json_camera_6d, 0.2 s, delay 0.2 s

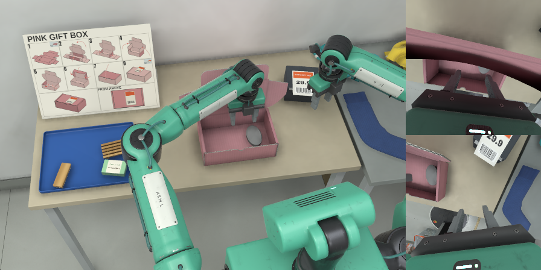R 365 -105 1408, 1 58 81, 83 -45 31, 45. L 130 -50 1462, 1 58 82, 98 -16 10, 59. Base. Camera 1286, -1 -58 -81
{"right": {"position": [0.365, -0.105, 1.408], "rotation": [-0.551, -0.674, 0.492, 0.835, -0.453, 0.313], "gripper": 0.045}, "left": {"position": [0.130, -0.050, 1.462], "rotation": [-0.183, -0.803, 0.568, 0.983, -0.157, 0.095], "gripper": 0.059}, "base": [0.000, 0.000, 0.000]}

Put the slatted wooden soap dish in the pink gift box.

{"right": {"position": [0.364, -0.105, 1.408], "rotation": [-0.551, -0.674, 0.493, 0.835, -0.455, 0.311], "gripper": 0.045}, "left": {"position": [0.006, -0.025, 1.445], "rotation": [-0.593, -0.653, 0.471, 0.805, -0.489, 0.335], "gripper": 0.068}, "base": [0.000, 0.000, 0.000]}
